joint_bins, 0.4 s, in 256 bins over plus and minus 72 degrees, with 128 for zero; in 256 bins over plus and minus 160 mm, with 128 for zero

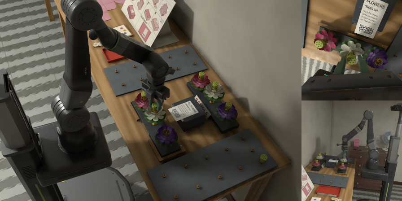R joints -10 22 113 0 46 161, 402 -7 955, 0 0 -100, 48 -88 0, 34. Torso joints 466. Base. Camera 65 -868 2060, 23 61 -76, 94 -34 0

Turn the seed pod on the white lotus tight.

128 128 128 128 128 42 80 128 128 128 128
